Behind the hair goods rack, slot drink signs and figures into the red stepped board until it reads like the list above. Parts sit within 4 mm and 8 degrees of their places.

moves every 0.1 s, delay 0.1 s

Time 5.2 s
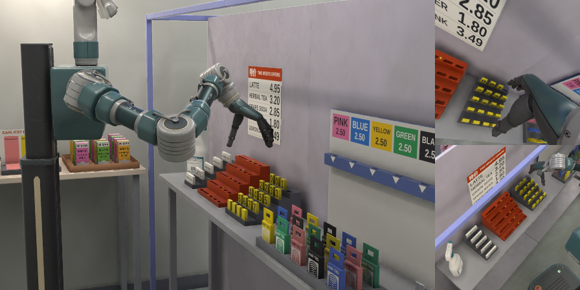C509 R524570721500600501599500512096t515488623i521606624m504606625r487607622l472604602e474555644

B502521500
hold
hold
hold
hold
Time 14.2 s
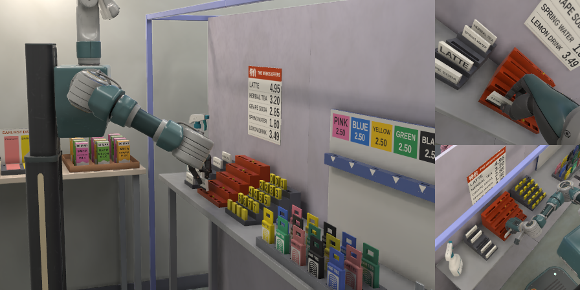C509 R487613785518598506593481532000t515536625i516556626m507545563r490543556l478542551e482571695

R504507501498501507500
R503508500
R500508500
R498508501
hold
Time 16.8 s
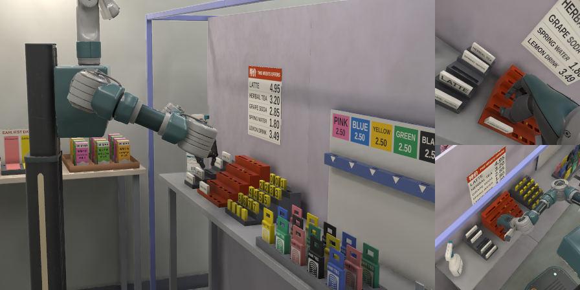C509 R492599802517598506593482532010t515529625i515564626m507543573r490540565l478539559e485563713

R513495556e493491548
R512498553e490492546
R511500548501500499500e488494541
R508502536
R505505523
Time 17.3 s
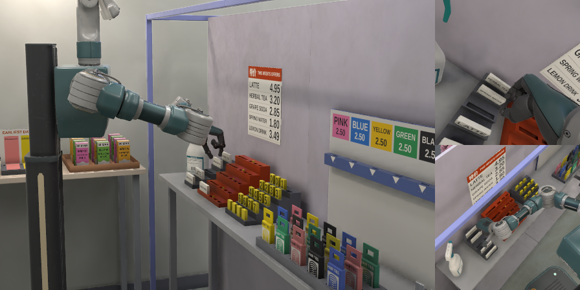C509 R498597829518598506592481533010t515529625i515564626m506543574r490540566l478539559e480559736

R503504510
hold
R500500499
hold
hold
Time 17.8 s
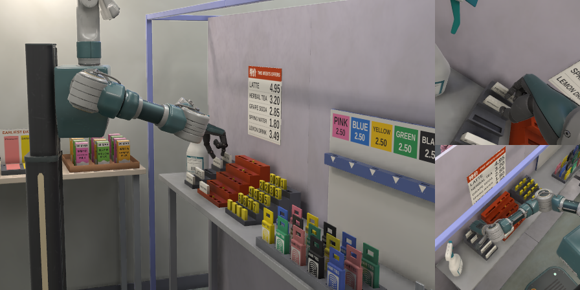C509 R500598833519598507592480533010t515529625i515564626m506543574r490540566l478539559e479560738

hold
R499500499
R499500498
hold
hold
hold
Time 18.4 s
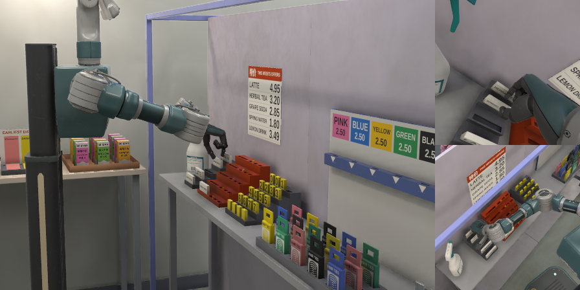C509 R500599832519598507592480533010t515529625i515564626m506543574r490540566l478539559e479560737

R499511500t500504500i500496500
R499520501t500507500i501493500
R499518501
Rt500506500i501493500
Rt500506500i501493500
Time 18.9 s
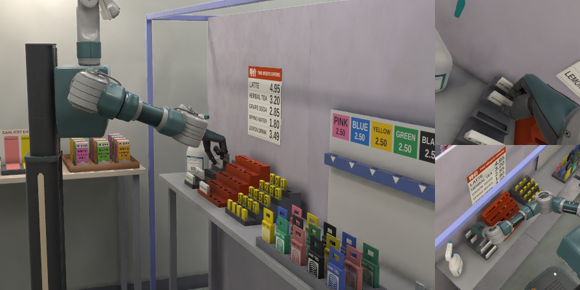C509 R500605833519598507592480533001t515535625i516558626m506543574r490540566l478539559e477563738

Rt500503499i500496499
Rt501507497i501492496m500500498r500500499l501500499
R500499499t501510496i502489495m501500497r500500497l501500497
R500493499t502512496i502491496
R499484498t501514496i502489496m500500497r500500497
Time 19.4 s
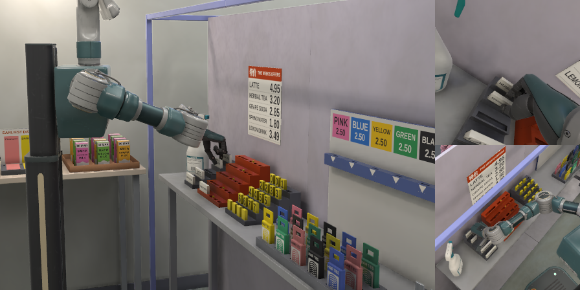C509 R500604833519598507592480533000t515536625i516556626m506543572r490540564l479539557e478563737

R498479492m500500497r500500497l501500497e507489494
R498480483
R497486469500500501500m500500497r500500497
R495493456499500502500i502487496m500500497r500500497l500500498
R494499449499501502500e513504456
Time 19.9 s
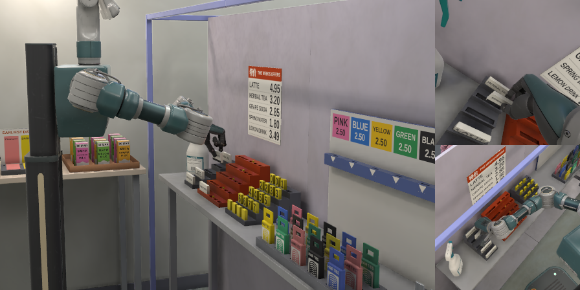C509 R499596821518598507593481533000t515537625i516557626m506544568r491540560l479539554e483560727

R494502448499501503500t502512497m500500497r500501498l500501498
R495506448
R495510449498500503500
R494515455m500501498r499501499l500501499e500507457
R495518463e498506463
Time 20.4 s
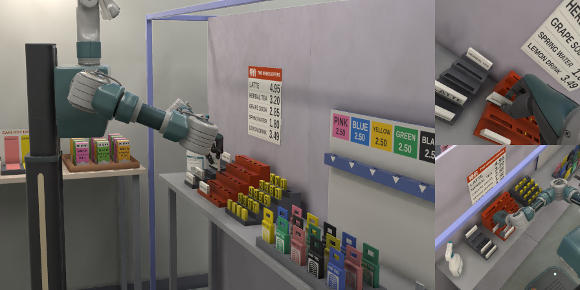C509 R496600795514599505593485532000t515536625i516556626m506544565r490541558l479540552e486564703

R496519477
R498517489m500501499r500501499l500501499
R499510498
hold
R499500501500501500500r500502499
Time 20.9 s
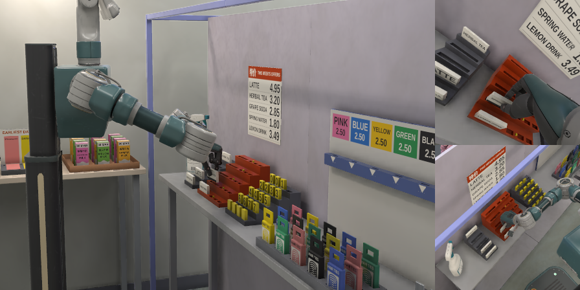C509 R496606788514599505594485532000t515536625i516556626m506545563r490542556l478542551e484567696

hold
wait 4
R499500502
hold
hold
hold
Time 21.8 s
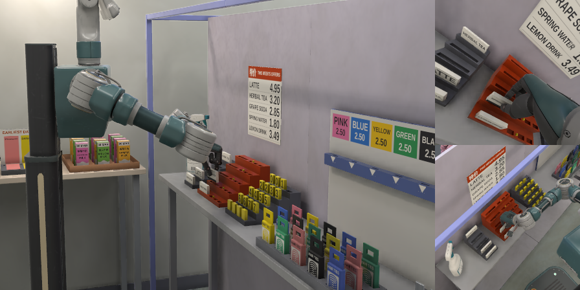C509 R496606789514599505594486531000t515536625i516556626m506545563r490543556l478542551e484567697

R501502501499502502500
R502505501498504504500
R503507501
R503508500
R501508500500500500500
R499507500
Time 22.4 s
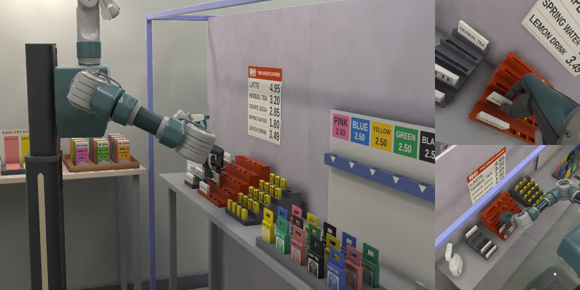C509 R497609789510599503595490528000t515536625i516556626m506545563r490543556l478542551e484568698

R498504501
hold
hold
Rt502510497i501491497
Rt501503499i500497499
Rt500499500i500501500
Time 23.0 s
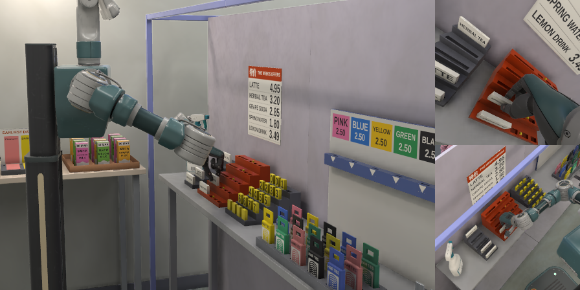C509 R497611789510599503595490528000t515536625i516556626m506545563r490543556l478542551e483569698

R498499501501500499500t500499500i500501500
R498499500501500497500t500498500i500502500
R498500500501500496500t500498500i500502500
R498500500501500496500t500495499i499506499m500500502r500499501l500499501
R498499500501500496500t500494499i499507499m500501504r500499502
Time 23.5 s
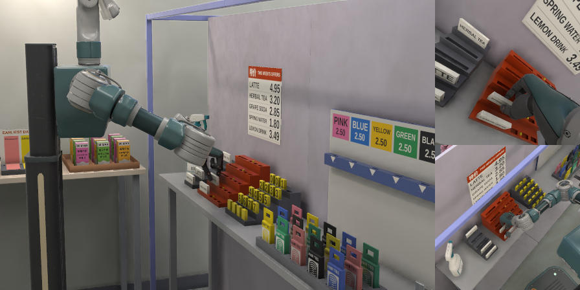C509 R497611789513599504595486528003t514534625i516558626m506545563r490543556l478542551e483569697

R498496500t500496499m500499505r500498506l500499504
R498492501i500503500m500498508r500499504l500499504e503494501
R497483505m500497505r500498507l501499506e505490506
R494476510i500499500m500500502e505489513
R486475522m500500502r500499504l500500503e504492526
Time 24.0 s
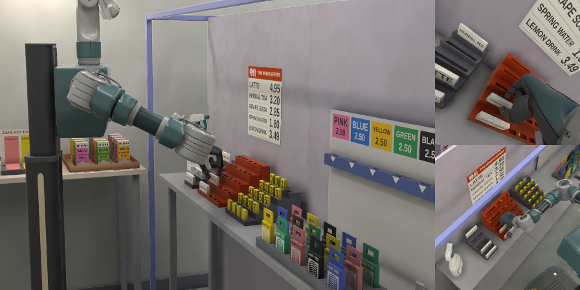C509 R496606789516598505594483528010t514529624i516565626m507543571r490541563l478540556e484567700

R478480534500499499500l500500502e501496539
R473489543500498498500t501501500r500500501e496500547
R471497546500497498500m500500502e492502548
R470505546500497499500e488504547
R471510544501497499500e485505544
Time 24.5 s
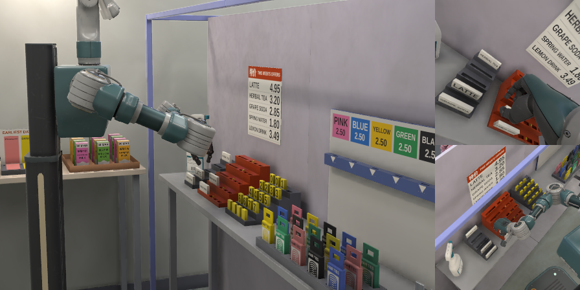C509 R484600808518598506593481531009t515529624i515564625m507543574r490540566l478539559e482566723

R474518538e481512536
R479524530500499499500e476524526
R488525517e477529512
R494520507e483525502
R499511501e491515497
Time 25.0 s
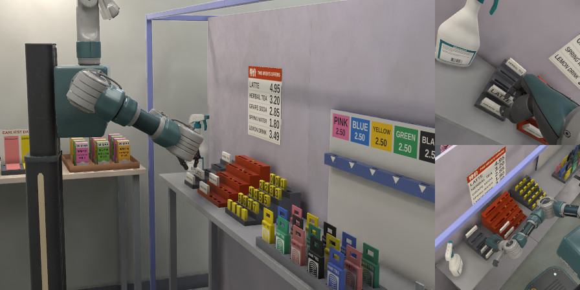C509 R474610824519598506592480533009t515530624i515564625m507543574r490540566l478539559e471577734

hold
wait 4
R499500499
hold
R499499499
hold
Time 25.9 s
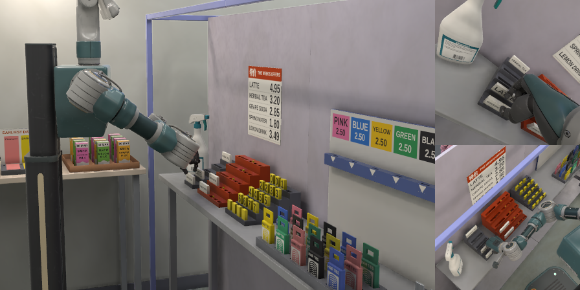C509 R474612824519598506592480533009t515530624i515564625m507543574r490540566l478539559e470578734

hold
hold
R499512500t500504500i500495500
R500522499e488519494
R500519499i500495500e488519494
R499508499t500504500i501495500
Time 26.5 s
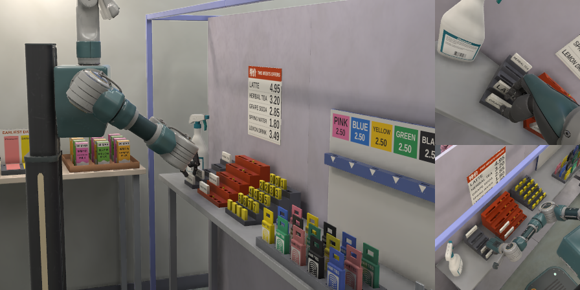C509 R474617823519598506592480533004t515533624i516560625m507543574r490540566l478539559e467583732

Rt500504500i501495500
Ri501495500
Rt500501499i500497499
R499498500t500505498i501493497m500500498r500500499l500500499
R499492500t500509497i501491496m500500497r500500497l501500497
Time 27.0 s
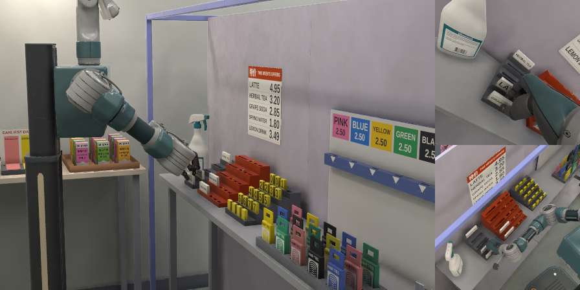C509 R474618823519598506592480533001t515534624i516557626m507543574r490540566l478539559e467584732

R499482500
R501470498t501510497m500500497r500500497e510486503
R504461495500500501500m500500497r500500497l501500498e515479502
R513460487m500500497l500500498e523473493
R522467477500501502500m500500497r500500497l500500498e530465481
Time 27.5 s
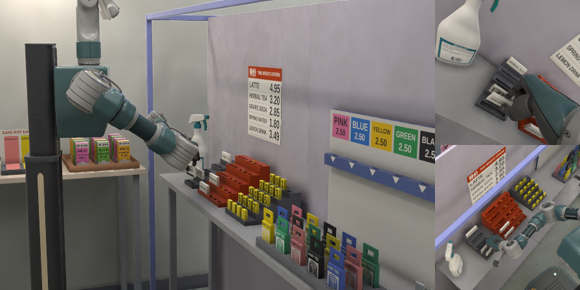C509 R475605822518598507592481533000t515535624i516556625m507544570r491540561l479539556e473576732

R530478467499502503500m500500497r500500497l500500498e534461468
R534487462499502504500e531462460
R536495460499502503500m500500497r500501498l500501498e524471455
R536498460499501503500e515483454
R533501463e508493456
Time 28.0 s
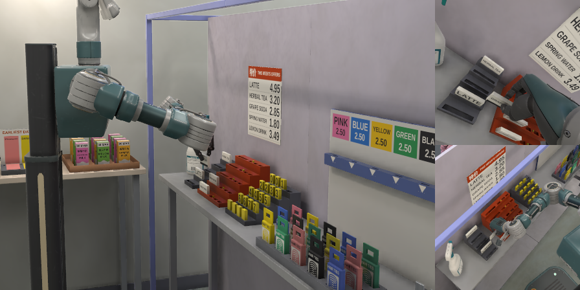C509 R492597804514599505594485530000t515535624i516556625m507544566r491540558l479540553e487560712

R529503467499500501500m500501498r499501499l500501499e503498461
R520505477e501499472
R512507486
R505506494r500501499l500501499
hold
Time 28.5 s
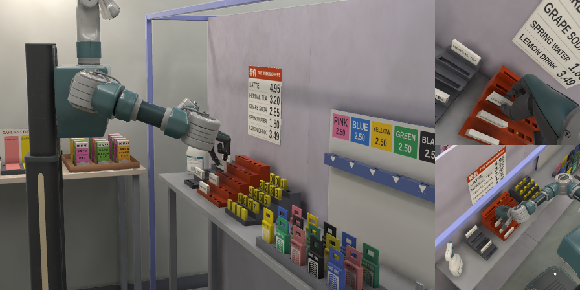C509 R504599791512599504594487531000t515535624i516556625m507545563r490541557l478541552e487560699

hold
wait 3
R499500502
hold
hold
hold
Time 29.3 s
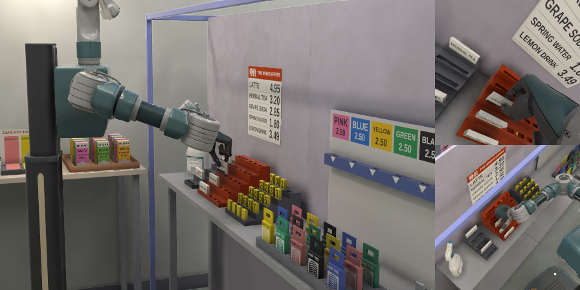C509 R504599792512599504594487531000t515535624i516556625m507545563r490542556l478542551e487560699

R501502501500501500500
R503505501501501500500
R503507501
R503507500
R501507500
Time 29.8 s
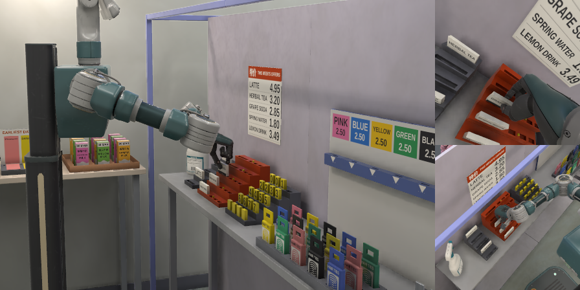C509 R505602792512599505595487530000t515535624i516556625m507545563r490542556l478542551e487561699

R498508500
hold
hold
R499500501
hold
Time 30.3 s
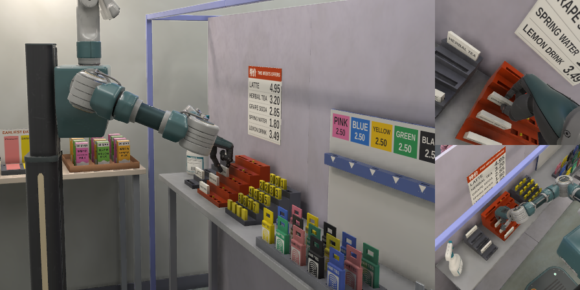C509 R505604792512599505595487530000t515535624i516556625m507545563r490542556l478542551e486562699

Rt502507498i501495498r500501500
Rt500502499i500498499
R499499501t500499500i500501500r500499500
Rt500498500i500501500r500499500
R499499500500500499500t500498500i500502500
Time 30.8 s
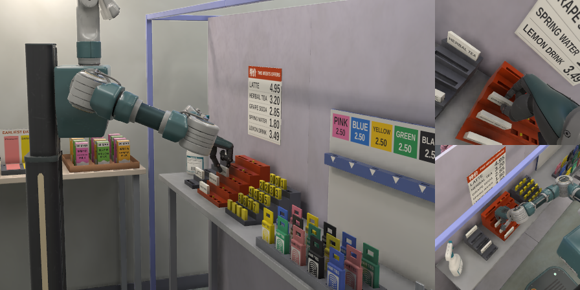C509 R505604792512599505595487530002t515534624i516557625m507545563r490542556l478542551e486562699

Rt500498500i500502500
R498500500501500498500t500496500i499504500
R498500501501500497500t500497500i499505500m500500502r500499502l500498503
R498499501501500497500m500499507r500499506
R498496501i499503500m499500505r500500505l501498506
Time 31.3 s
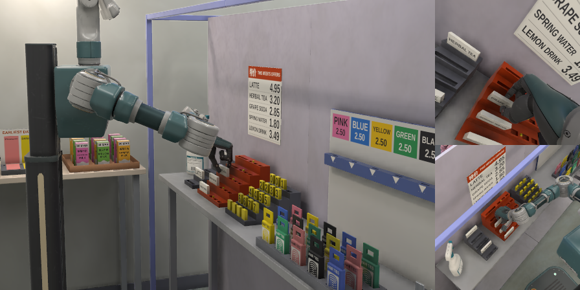C509 R505604792516599506594483529008t515530624i515562625m507544565r490541558l478540553e486563698

R499492501i500502500m499500503r500500504l500500504
R499483503m500499504l500500502
R499477507r500500502l500500502e505487508
R499478521m500499504r500500502e505486522
R499482536500500499500
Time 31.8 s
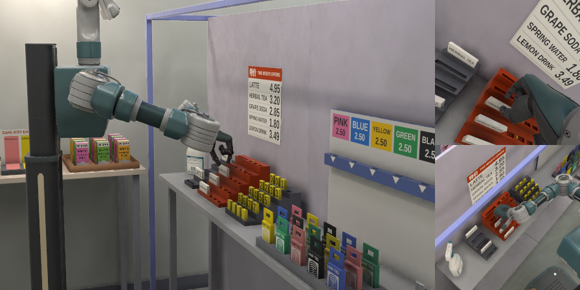C509 R505596795516598506594483529009t515530624i515564625m507543572r490541563l478540557e488558702

R498488548500499499500m500501502r500500502l500500501
R499492552500498498500m500501502
R500496554500498498500r500500502l501500501e492494549
R501497554500498498500l501499501e490491547
R503499550e487493545
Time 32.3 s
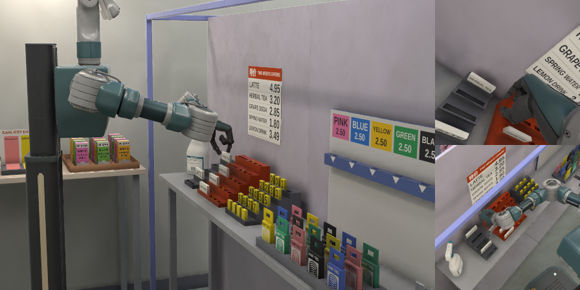C509 R505592818518598506593481532009t515530624i515564625m507544574r490541566l479540559e486556722

R505501544500499499500e486495539
R505504531e488498528
R504505519e491501517
R502504508501500499500e496501507
hold
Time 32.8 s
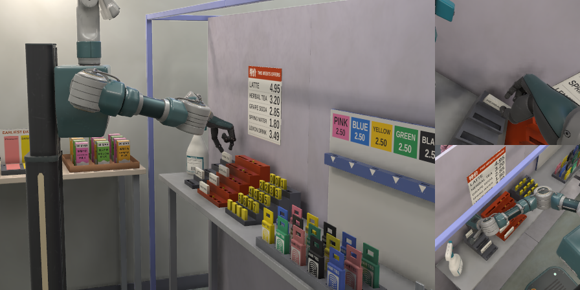C509 R507594836519598506592480533009t515530624i515564625m507544574r490541566l479539559e479554741

hold
hold
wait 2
R500499498
hold
hold
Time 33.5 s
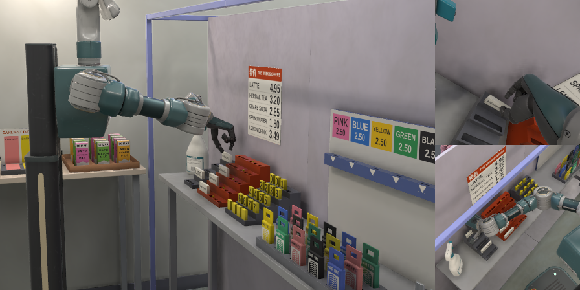C509 R507594836519598507592480533009t515530624i515564625m507544574r490541566l479539559e480554740

hold
R499512500t500501500i500499500
R500522500t500504500i500497500
R500519500
Ri500496500
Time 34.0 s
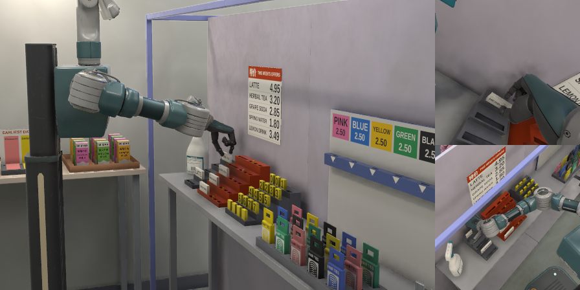C509 R508599836519598507592480533007t515532624i515563625m507544574r490541566l479539559e479557740

Rt500503500i500496500
R499499499t500503500
Ri501496500
R500498499t500503500i501496500
R499492500t500499500i500499500
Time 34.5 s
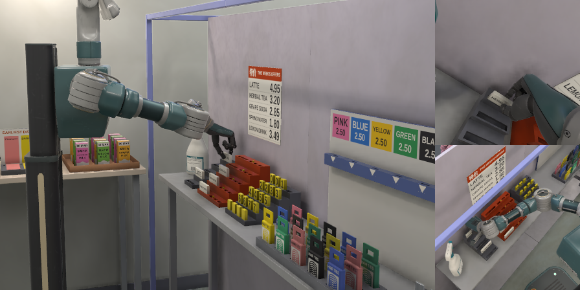C509 R508600836519598507592480533001t515535624i516559625m506544574r490541566l479539559e479557740

R499484499t500504499i500497499m500500499r500500499
R498473496t501509497i501493497m500500497r500500497l500500498
R498466489500500501500l501500497e511477492
R498468476t501509497i501492497m500500497r500500497e517472480
R498475464499501502500m500500497r500500497l501501497e518479469
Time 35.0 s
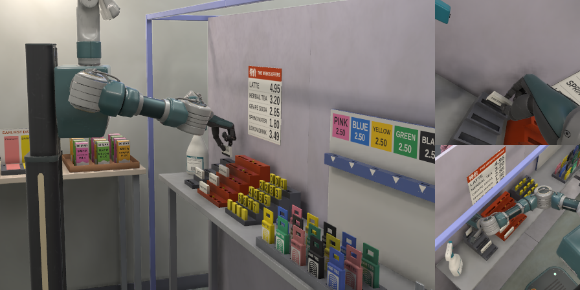C509 R507588833519598507592480533000t515536624i516557625m507544572r491541563l479539557e483549736

R501487454499502504500m500500497e517490460
R504496450499502504500m500500497r499500497l500500498e515494456
R507505448498501504500m500500497r499500497l500500498e512499453
R508509450498501504500e508504453
R508512455m500500497r500501497l500501498e505506455
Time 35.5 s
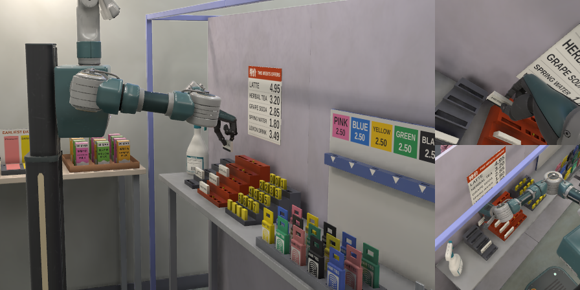C509 R509585809513599504594486531000t515537624i516557625m507544568r490540559l479540554e490546713

R507514462
R504515475m500500497l500501498
R502514487
R500508497m500501498r500501499l500501499
hold
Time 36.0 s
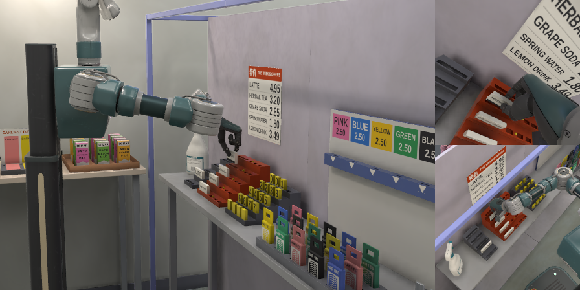C509 R513592794512599504594488530000t515537624i516557625m507544564r490541557l478541551e490550701

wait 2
R499500500
hold
R500501500
R501504501499500500500m500500499r499501499
R502507501
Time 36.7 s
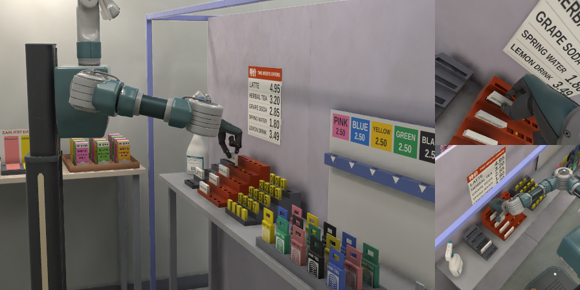C509 R513593794512599503594488530000t515537624i516557625m507545563r490542556l478541551e490550701

R502508501
R501508500
R499508500
R498506500
R499504500
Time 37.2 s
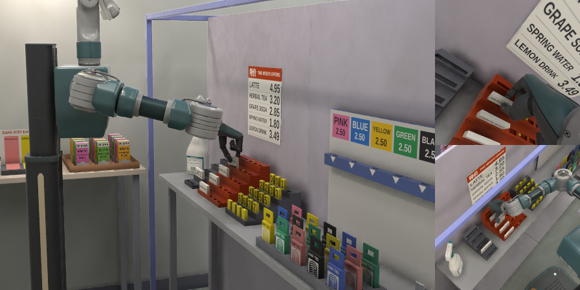C509 R513596795512599503594488531000t516537624i516557625m507545562r489543556l478542551e490552702

hold
hold
Rt501504499i501496499
Rt501500500i500499500
R499499500500500499500t500499500i500501500
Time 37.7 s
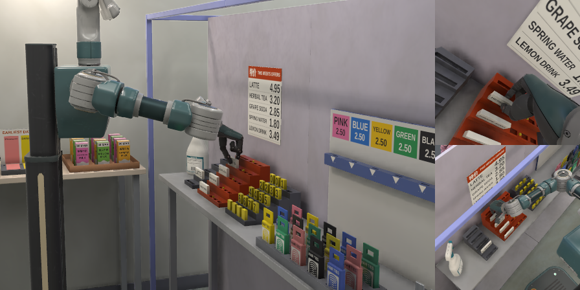C509 R513597795512599503594488531000t516536624i516558625m507545562r489543556l478542551e490552702

R499499500t500498500i500502500
R499499500501500498500t500498500i500502500
R498499501501500497500t500497500i499503500
R498500501501500497500t500497500i499503500m500500502r500499501l500499501
R498499501501500497500t500497500i499503500r500499502l501498503
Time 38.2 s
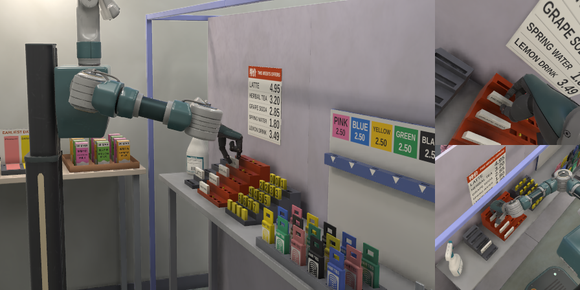C509 R513597795515599504594484530005t515533624i515561625m507545563r489543556l478541551e489553701

R498496500t500497500i500503500m500498507r500498506l501498505
R498490500m499498508r500499504
R497482503e503487502
R494477507m500501504r501498503l500500502
R483483517m500500502r501498503
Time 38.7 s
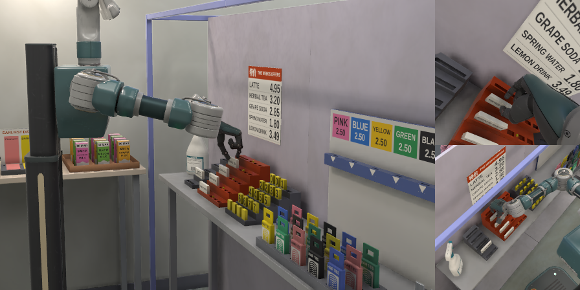C509 R512590795517598505594482530009t515530624i516564625m506543571r490540561l479539556e490549702

R473495528500499500500m500500502l500500502
R465507537500499499500m500500502r500500502
R462515540500499498500l500500502e492510543
R460521540501498498500e488513544
R462523538r500501501e485517541
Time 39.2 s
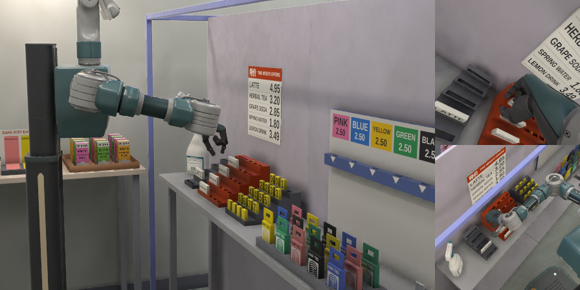C509 R496594813519598506593480532009t515530624i516564625m506544574r490539565l478539559e487552721

R465525535e479529537
R470525531e476535531
R478523521e478533520
R488519511500499499500e485522511
R495511504
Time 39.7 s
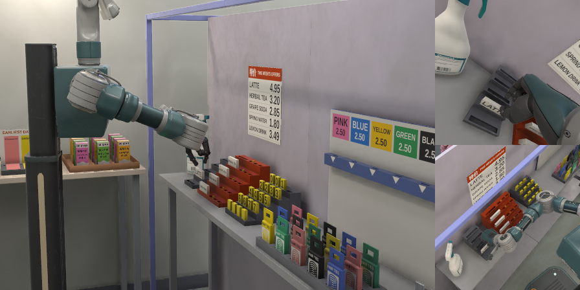C509 R483606826519598506592480533009t515530624i516564625m506544574r491540566l478539559e477567735

hold
hold
hold
R500511499t500504500i500496500e495511497
R500522499e490521496
R499519499i500496500e491518496
